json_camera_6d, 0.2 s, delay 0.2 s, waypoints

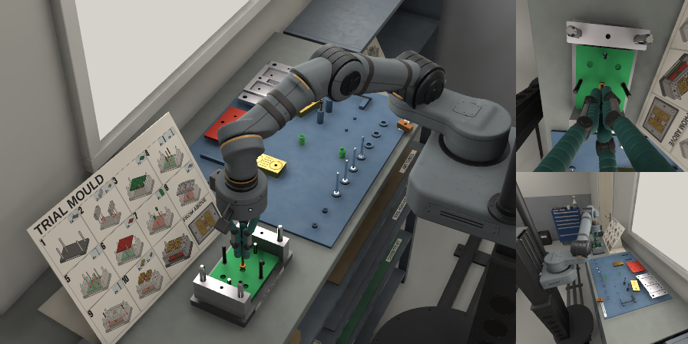R -32 163 1662, 0 74 67, -94 23 -25, 4. Base. Camera 1331, -1 -74 -67
{"arm": {"position": [-0.032, 0.163, 1.662], "rotation": [0.339, 0.635, -0.694, -0.941, 0.227, -0.252], "gripper": 0.004}, "base": [0.000, 0.000, 0.000]}

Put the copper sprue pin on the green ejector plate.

{"arm": {"position": [-0.032, 0.165, 1.666], "rotation": [0.340, 0.633, -0.696, -0.940, 0.224, -0.256], "gripper": 0.000}, "base": [0.000, 0.000, 0.000]}
